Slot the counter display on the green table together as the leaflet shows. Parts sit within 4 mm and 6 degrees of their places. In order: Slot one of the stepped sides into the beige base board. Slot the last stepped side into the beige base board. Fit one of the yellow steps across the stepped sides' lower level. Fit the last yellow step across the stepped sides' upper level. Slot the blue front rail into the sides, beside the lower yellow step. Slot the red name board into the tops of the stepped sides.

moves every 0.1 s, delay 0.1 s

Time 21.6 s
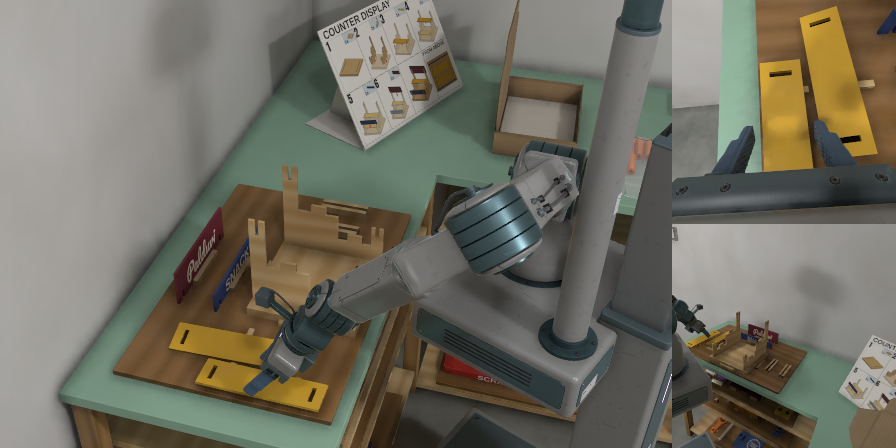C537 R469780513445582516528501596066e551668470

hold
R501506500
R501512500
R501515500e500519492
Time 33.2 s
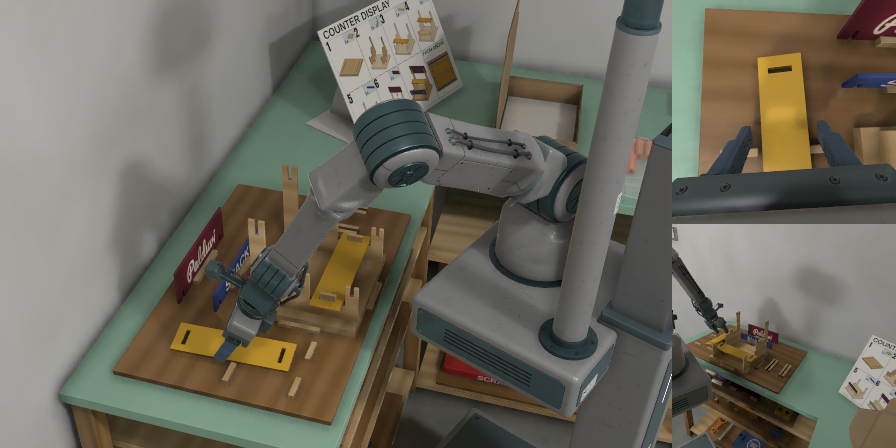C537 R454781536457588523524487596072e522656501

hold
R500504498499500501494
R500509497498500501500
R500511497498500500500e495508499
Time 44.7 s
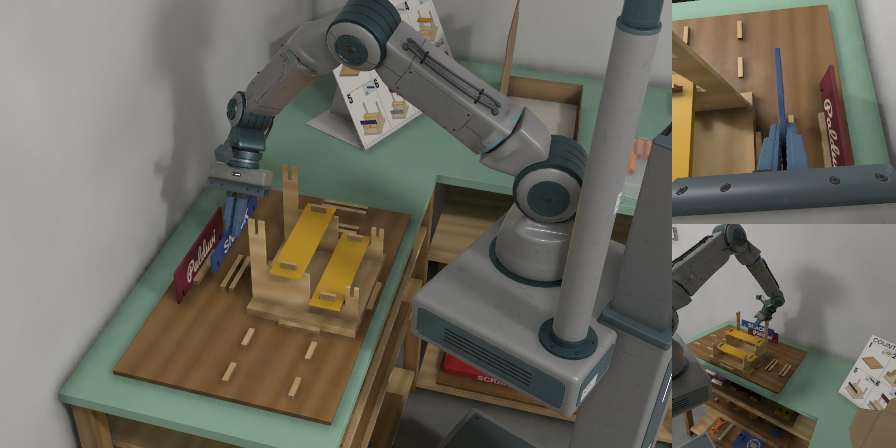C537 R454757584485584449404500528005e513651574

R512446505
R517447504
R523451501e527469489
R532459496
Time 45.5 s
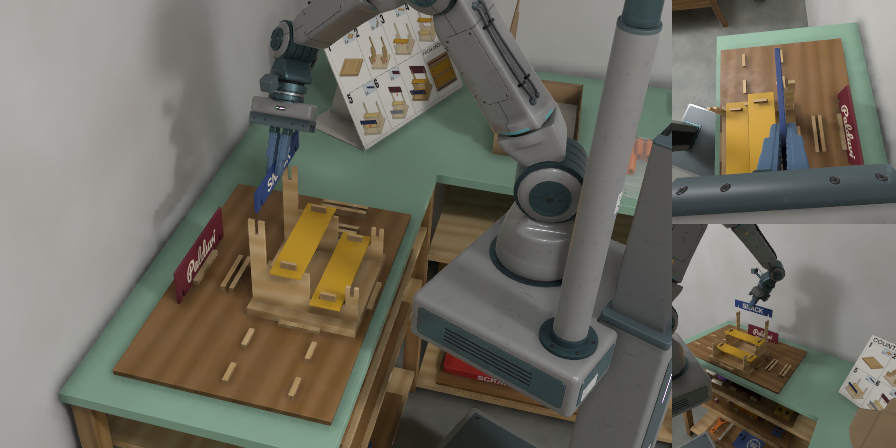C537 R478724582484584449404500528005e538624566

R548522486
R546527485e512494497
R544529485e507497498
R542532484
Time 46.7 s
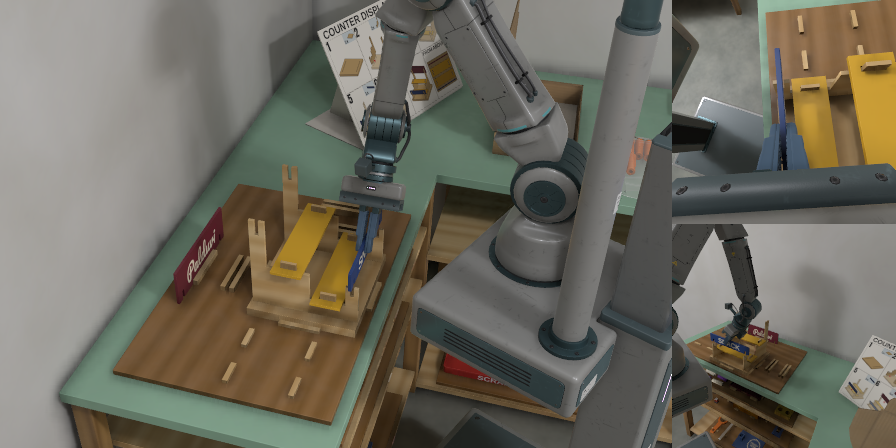C537 R515757569485584448404500528005e539625572

hold
R499500500
R499501500
R500503500
R500504500
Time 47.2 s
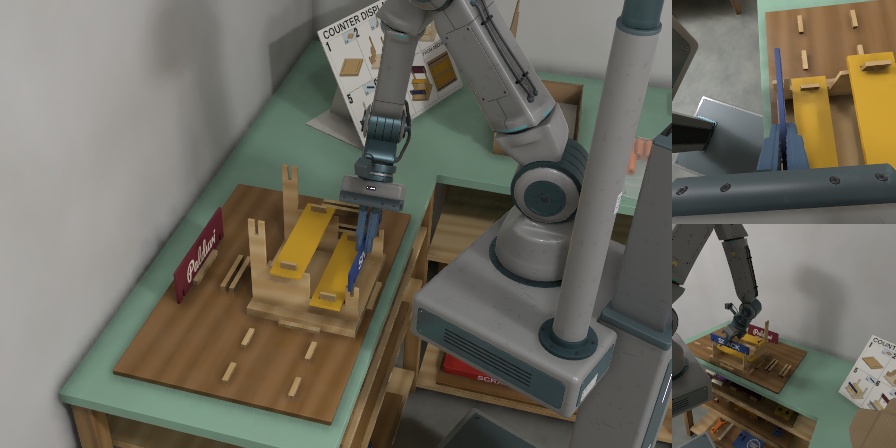C537 R515757569485584448404500528005e539625572

R500505500e493504500
R500505500
R500506500
R501506501
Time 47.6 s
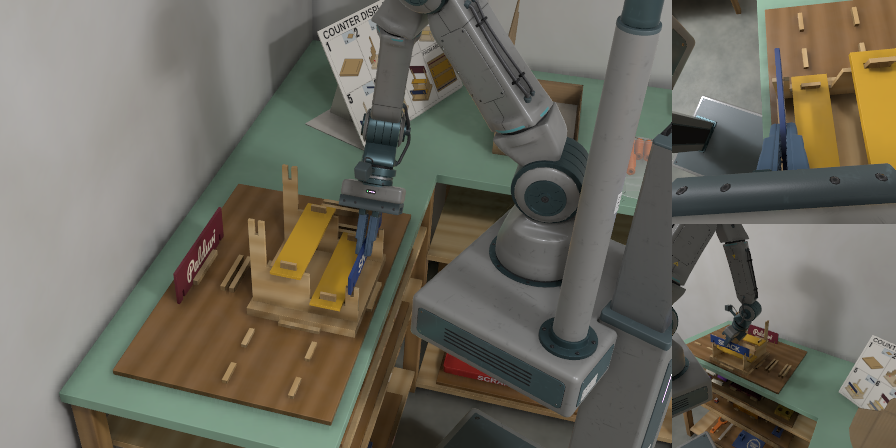C537 R515759569485584448404500528005e536627572

R501506501
R500505500
R500505499
R500505499e500503507
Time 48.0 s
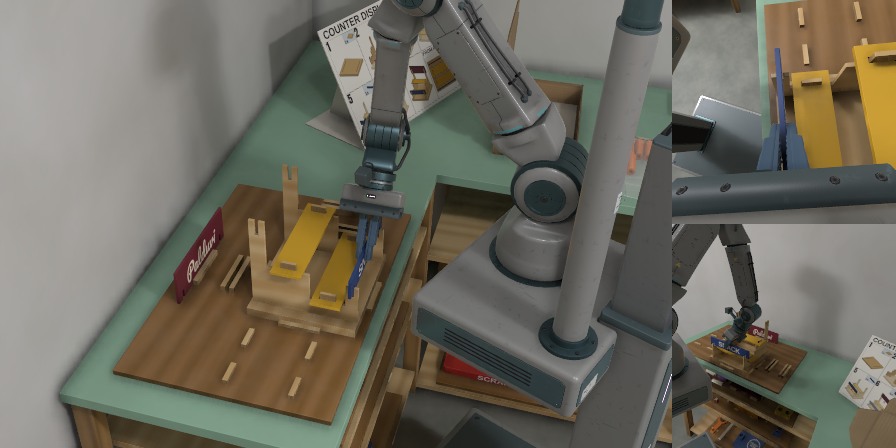C537 R515761569485584448404500528005e535629574

R500505500e503502511
R500505501e503502512
R500505500e503503512
R500506500e503503512
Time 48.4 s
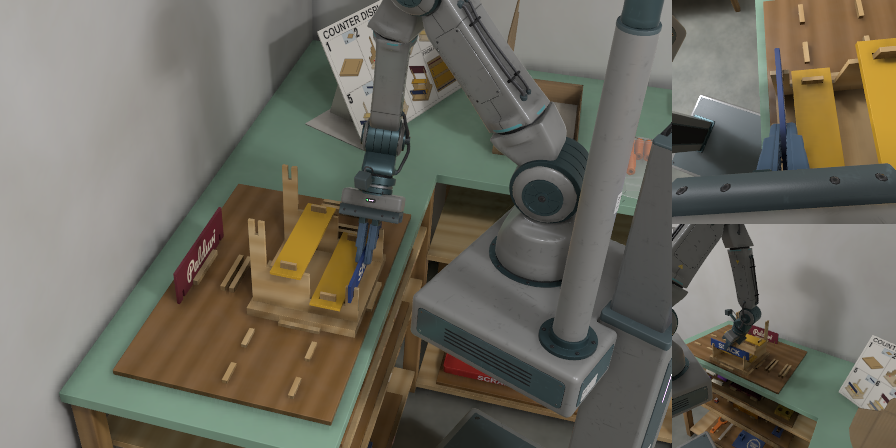C537 R515764569485584448404500528005e535630579

R500506500e503503512
R500505500e502503512
R500505500e502503511
Re502502507
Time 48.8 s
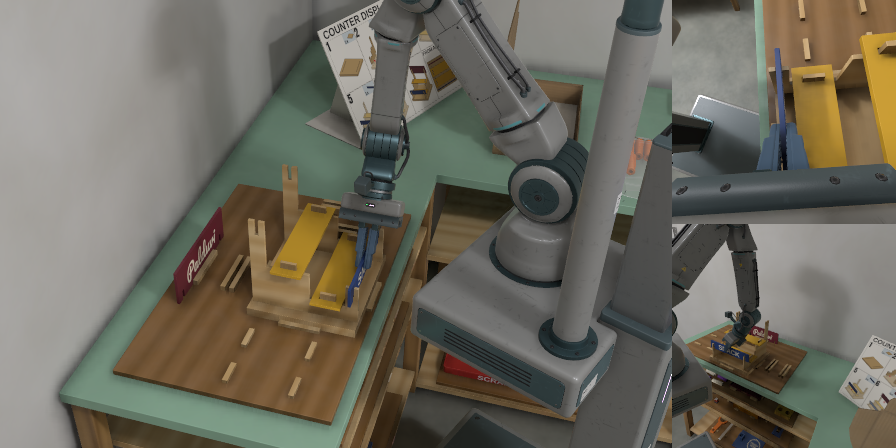C537 R515766569485584448404500528005e536631583

hold
hold
hold
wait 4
R500500500500500500529
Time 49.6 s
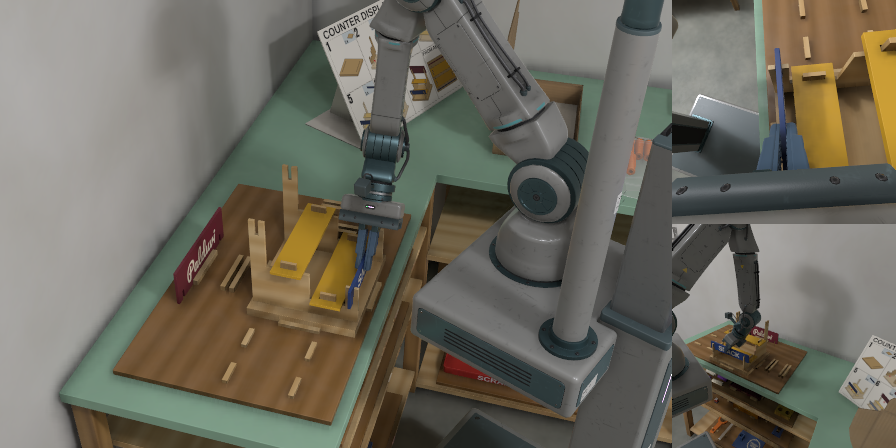C537 R515767569485584448404500528005e536632585

hold
hold
hold
R500497500
R500485501
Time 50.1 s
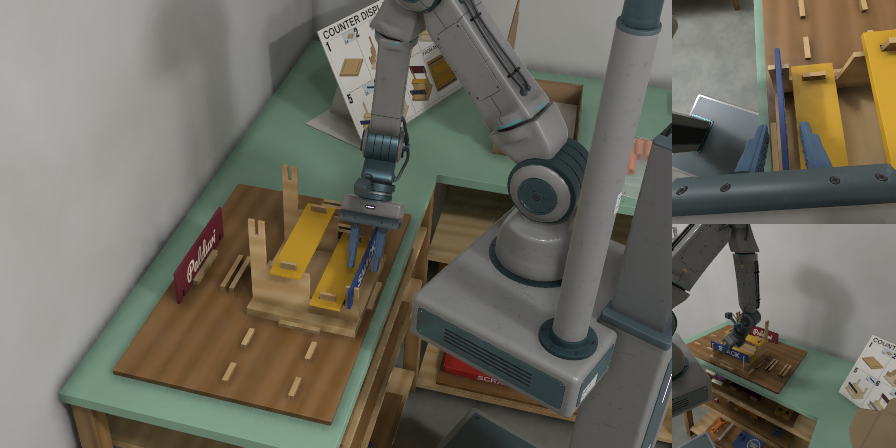C537 R515767569485584448404500528034e537632585

R497472501
R488462503
R477460508
R465468513
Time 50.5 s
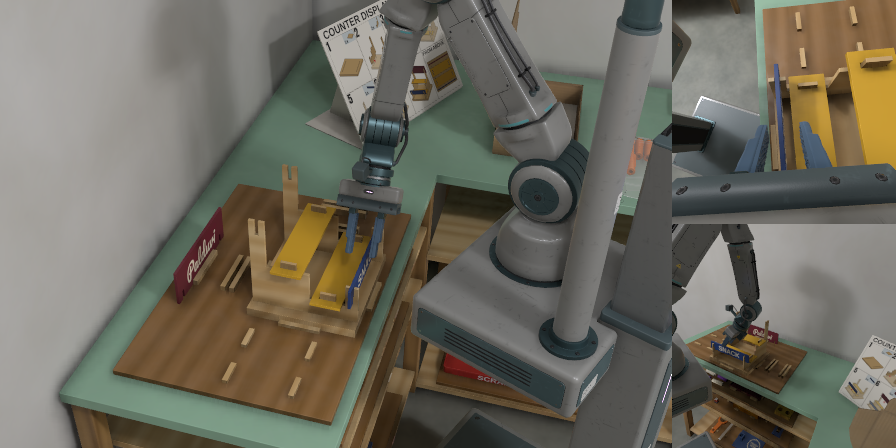C537 R511754570485584449404500528034e545623576

R457479516
R451488517499500500500e481510499
R450494519e476515503
R450497519e475519507
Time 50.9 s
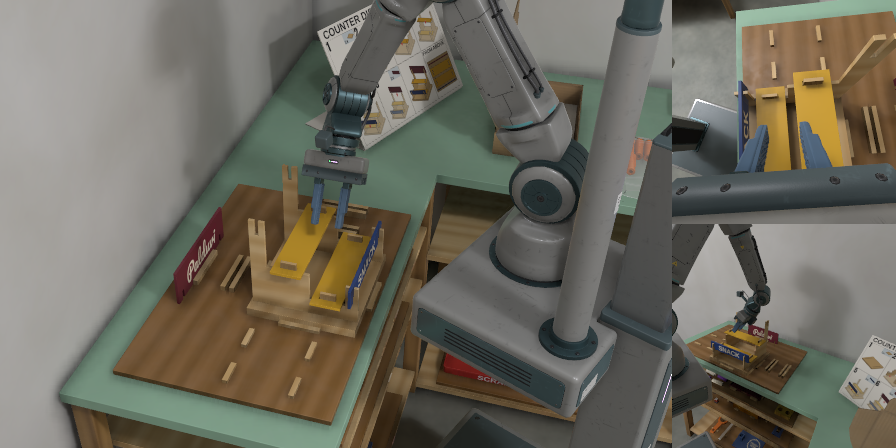C537 R495746576485584448404500528034e542624574

R450499520e475521509
R450500521499500501500e474524510
R450502521498500501500e473527511
R450504520
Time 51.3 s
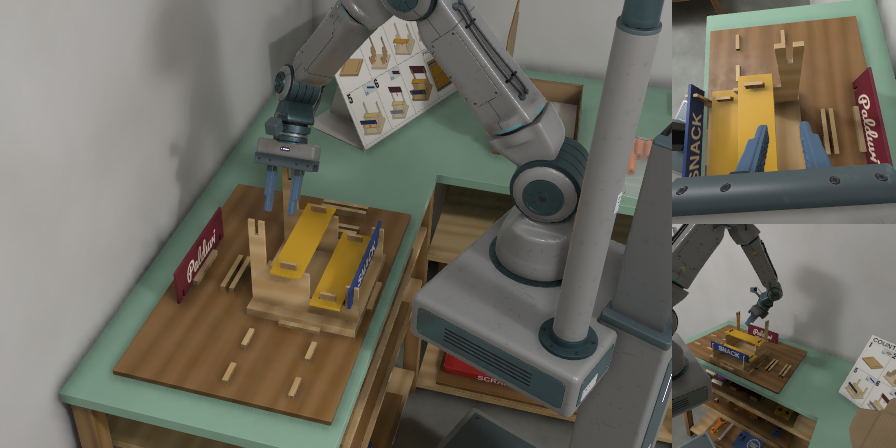C537 R471745585485584447404501527034e527636579

R450506518498501501500
R451511516
R453516516
R458522514500500501500
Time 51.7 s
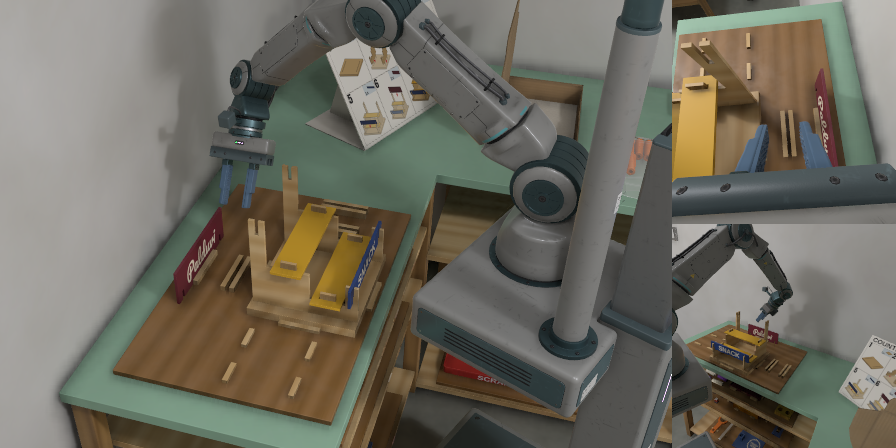C537 R452748591485582445404501528034e519647583

R465525511
R477525506e485534506
R489522502499501501500e491522502
R496513499
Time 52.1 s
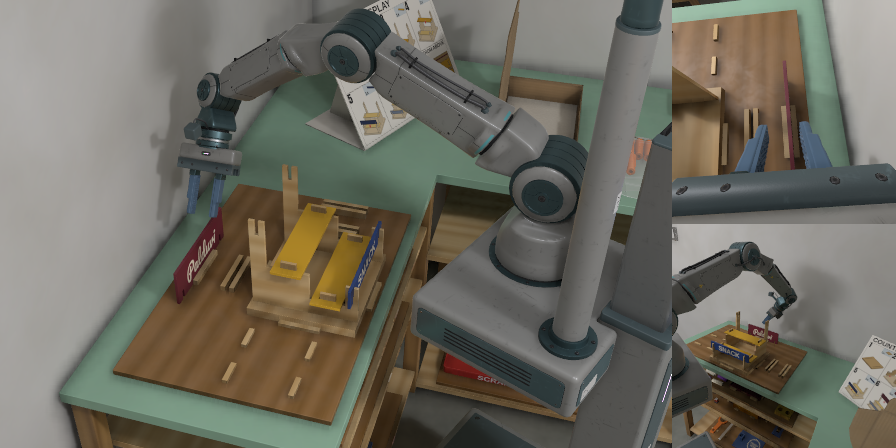C537 R437758596485582445404501527034e510665587

R499504500
hold
hold
R500508499
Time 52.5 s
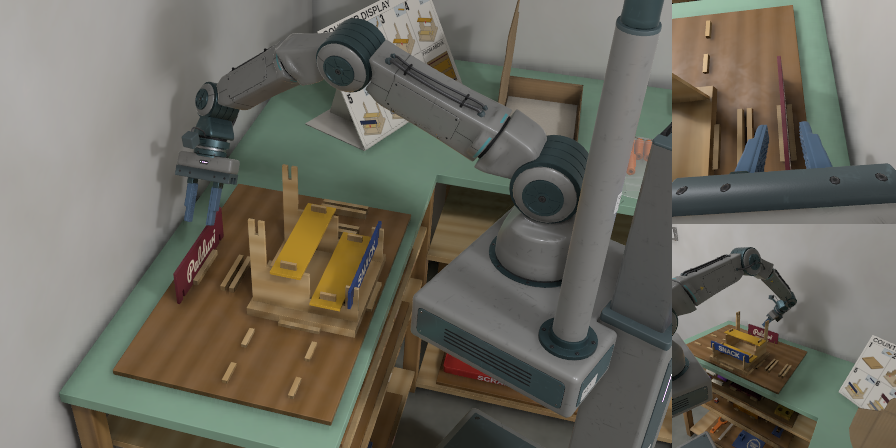C537 R436761596484582445404501528034e509668587

R499518497501500501500
R499526496
R499528496
R500525498
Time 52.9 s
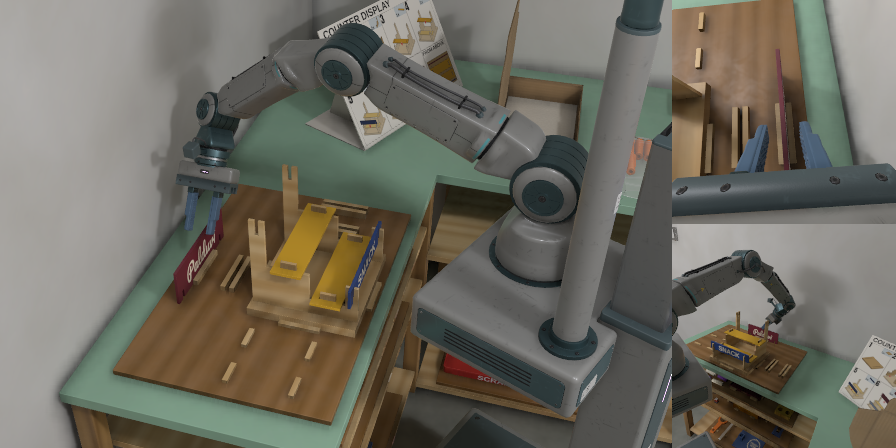C537 R436768595484582445404500528034e508671588

R500519500
R500510500
hold
hold
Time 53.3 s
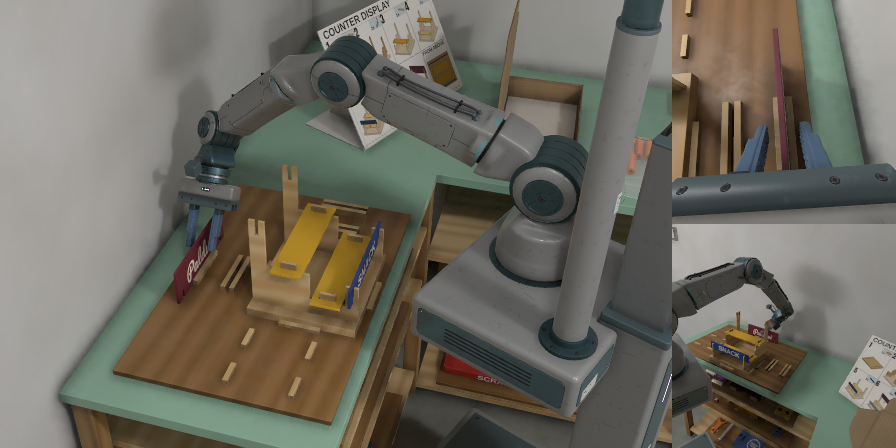C537 R436776594484582445404500528034e506676589

R500499500500500500466
hold
hold
hold
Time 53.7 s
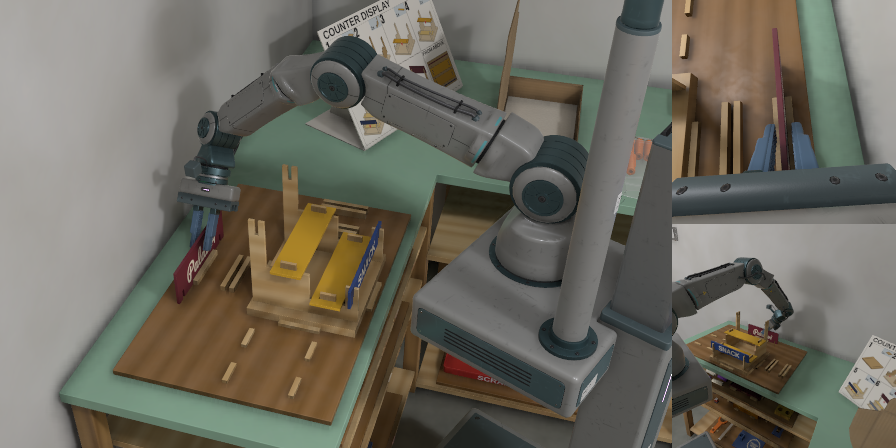C537 R436776594484582445404500528005e506676589

hold
hold
R500485500
R501469500
R505455500e509468492
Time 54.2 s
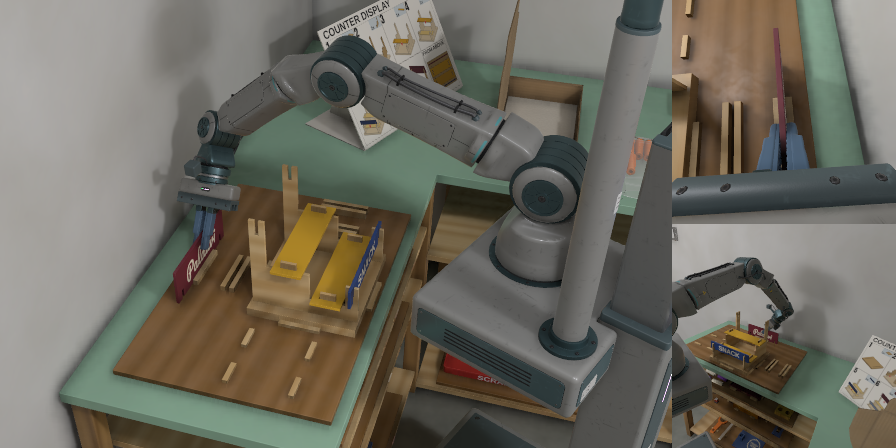C537 R436774594484582445404500528005e506675589

R510448500e512462490
R516445500
R521446499
R523448497
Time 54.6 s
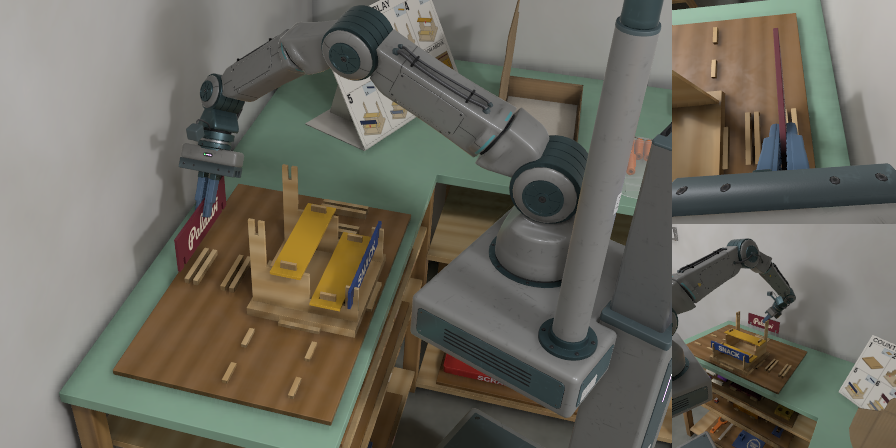C537 R440753594483582445404499528005e512659585

R524448495
R527450493e526461485
R531453492
R535459490
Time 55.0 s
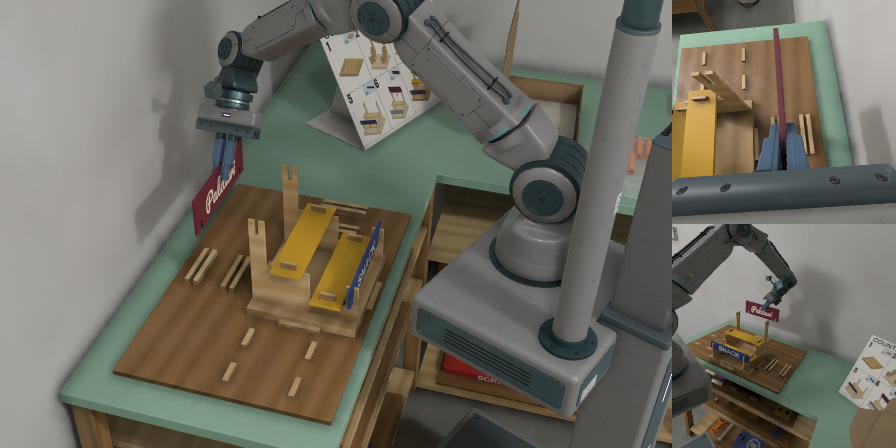C537 R451731592483582445404499528005e524641580

R540466490
R542482490500499499500
R539498491
R526511495
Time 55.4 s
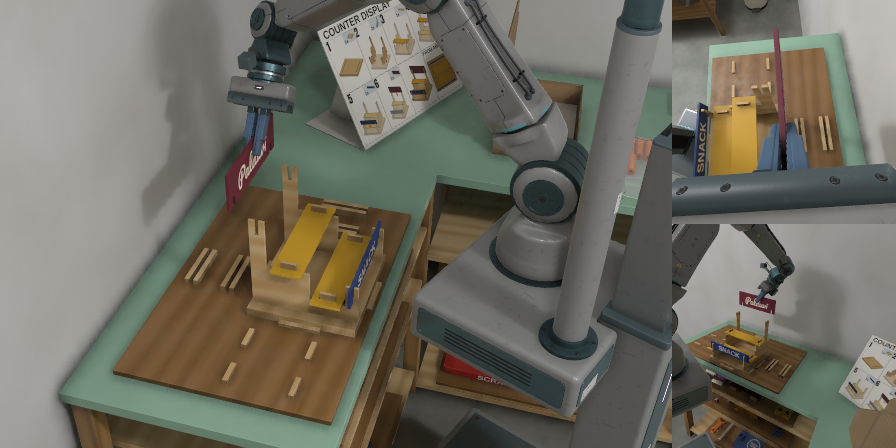C537 R469717588484582446404500528005e540625574

R512516499
R504512500
hold
hold
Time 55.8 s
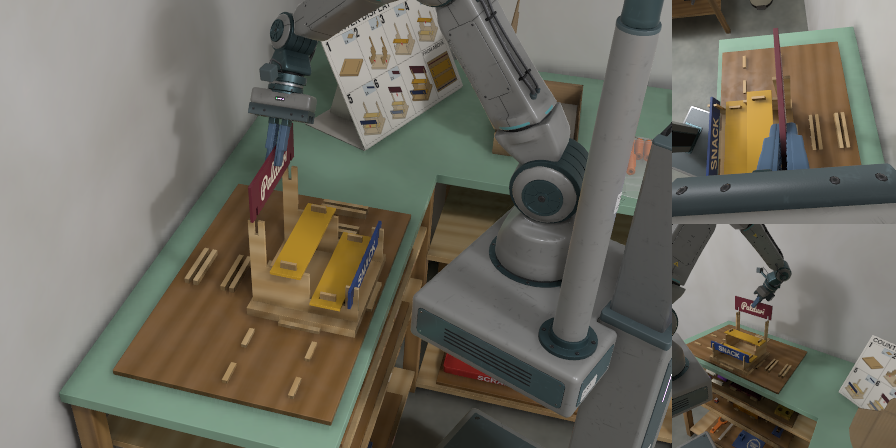C537 R474722587484582445404500528005e541625574

hold
R499500500
R500501499
R500503499
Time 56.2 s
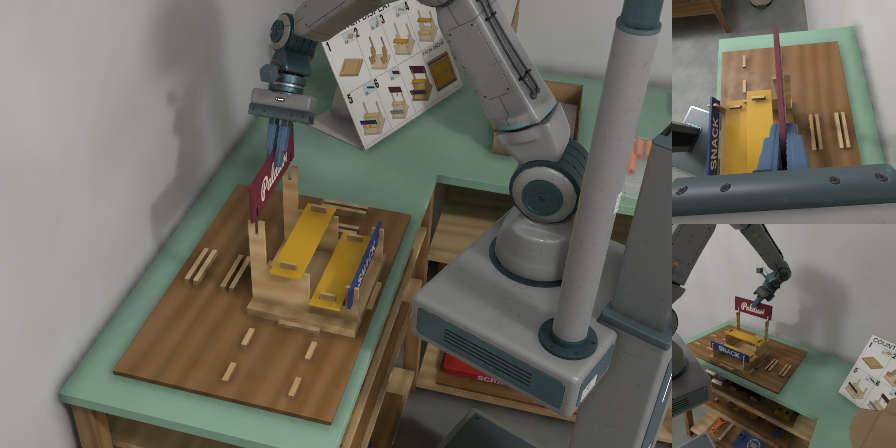C537 R474722587484582445404500528005e541625574

R500504499
R500505500
R500505500
R500505500
